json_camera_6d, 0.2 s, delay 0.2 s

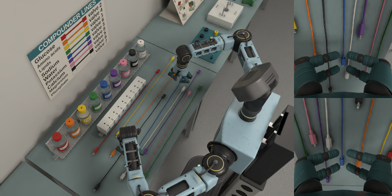R 186 -103 1567, 0 55 83, -87 -41 27, 13, tips 19 -15 109, 19 14 109, -19 14 109, -19 -14 109. L -79 273 1311, -1 56 83, 87 42 -27, 13, tips 19 15 109, 19 -15 109, -19 -15 109, -19 15 109. Base. Camera 1281, 1 -56 -83
{"right": {"position": [0.186, -0.103, 1.567], "rotation": [-0.494, 0.724, -0.482, -0.869, -0.412, 0.273], "gripper": 0.013, "thumb": [0.019, -0.015, 0.109], "index": [0.019, 0.014, 0.109], "middle": [-0.019, 0.014, 0.109], "ring": [-0.019, -0.014, 0.109]}, "left": {"position": [-0.079, 0.273, 1.311], "rotation": [0.501, -0.715, 0.487, 0.865, 0.420, -0.274], "gripper": 0.013, "thumb": [0.019, 0.015, 0.109], "index": [0.019, -0.015, 0.109], "middle": [-0.019, -0.015, 0.109], "ring": [-0.019, 0.015, 0.109]}, "base": [0.000, 0.000, 0.000]}

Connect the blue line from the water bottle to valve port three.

{"right": {"position": [0.191, -0.081, 1.604], "rotation": [-0.509, 0.710, -0.487, -0.861, -0.426, 0.280], "gripper": 0.013, "thumb": [0.019, -0.015, 0.109], "index": [0.019, 0.015, 0.109], "middle": [-0.019, 0.015, 0.109], "ring": [-0.019, -0.015, 0.109]}, "left": {"position": [-0.075, 0.294, 1.349], "rotation": [0.509, -0.712, 0.485, 0.861, 0.426, -0.279], "gripper": 0.014, "thumb": [0.019, 0.015, 0.109], "index": [0.019, -0.015, 0.109], "middle": [-0.019, -0.015, 0.109], "ring": [-0.019, 0.015, 0.109]}, "base": [0.000, 0.000, 0.000]}
